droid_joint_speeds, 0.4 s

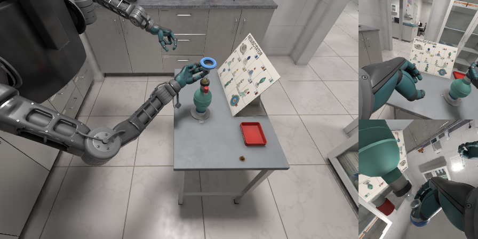R joints 54 3 -91 77 -81 -45 24, 572 213 285, 88 8 47, -9 100 -1, 26, tips 15 25 124, 23 65 125, 7 66 125, -10 43 56. L joints 86 130 -109 142 47 -22 90, 363 422 250, 46 -52 -72, -76 -65 -1, 28, tips 15 -25 124, 24 -68 125, 6 -69 125, -10 -40 66. Torso joints 364. Base. Camera 587 -448 748, -12 61 -78, 98 20 0

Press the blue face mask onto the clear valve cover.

[0.02, -0.03, -0.11, -0.16, -0.20, -0.05, 0.07, 0.89, 0.000, 0.000, 0.000, 0.000, 0.000, 0.000, 0.000, 0.000, 0.000, 0.000, 0.000, 0.000, 0.00, 0.00, 0.00, 0.00, 0.00, 0.00, 0.00, 0.71, 0.000, 0.000, 0.000, 0.000, 0.000, 0.000, 0.000, 0.000, 0.000, 0.000, 0.000, 0.000, 0.000, 0.000, 0.000, 0.000]
